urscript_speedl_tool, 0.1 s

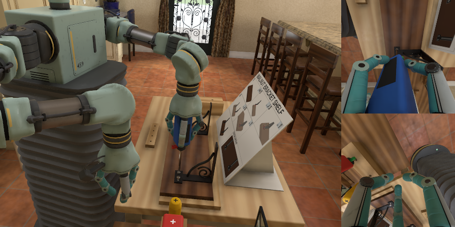R -101 461 448, 0 100 0, -43 0 90, 24, tips 0 -20 146, 17 10 146, -18 10 146. L 57 418 629, 0 100 0, 91 0 41, 39, tips 0 23 145, 30 -12 145, -21 -17 145. Base. Camera 589, 2 47 88, 100 -4 0

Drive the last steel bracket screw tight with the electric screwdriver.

speedl(in_tool([0.000, 0.000, 0.000, 0.00, 0.00, 0.00]), a=5) # right
rq_move(212) # right
set_thumb([0.000, 0.000, 0.000]) # right
set_index([0.000, 0.000, 0.000]) # right
set_middle([0.000, 0.000, 0.000]) # right
speedl(in_tool([0.000, 0.000, 0.000, 0.00, 0.00, 0.00]), a=5) # left
rq_move(212) # left
set_thumb([0.000, 0.000, 0.000]) # left
set_index([-0.017, -0.008, 0.000]) # left
set_middle([0.000, 0.000, 0.000]) # left
set_base([0.000, 0.000, 0.00])
